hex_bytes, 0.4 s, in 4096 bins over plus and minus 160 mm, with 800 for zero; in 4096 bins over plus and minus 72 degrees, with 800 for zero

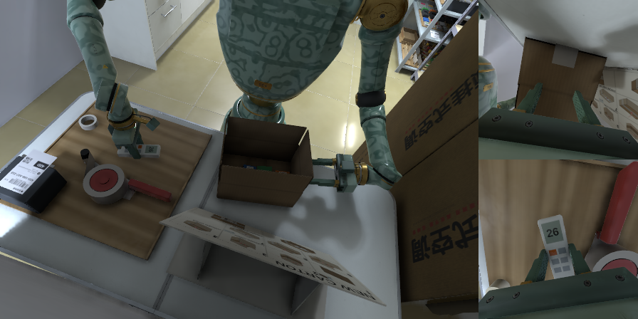R -236 653 459, 8 100 0, 5 0 -100, 40. L 303 632 404, -97 21 11, -11 1 -99, 60. Base. Camera 723, 10 82 56, 99 -12 0

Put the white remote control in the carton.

B1988854D8328055D2A7F80080080080080080074C800800800
